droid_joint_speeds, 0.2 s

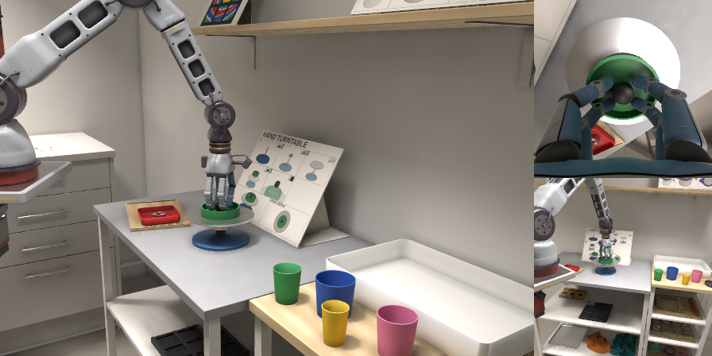R joints -12 46 106 0 27 119, 723 111 109, 0 0 -100, -29 -96 0, 24, tips 18 -20 146, 18 20 147, -18 20 146, -18 -20 147. Torso joints 551. Base. Camera 779 -1285 523, 5 97 -24, 100 -5 1

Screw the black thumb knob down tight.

[0.00, 0.00, 0.00, -0.01, -0.01, -2.22, 0.81, 0.000, 0.000, 0.000, 0.000, 0.000, 0.000, 0.000, 0.000, 0.000, 0.000, 0.000, 0.000, 0.000, 0.000, 0.000, 0.00]
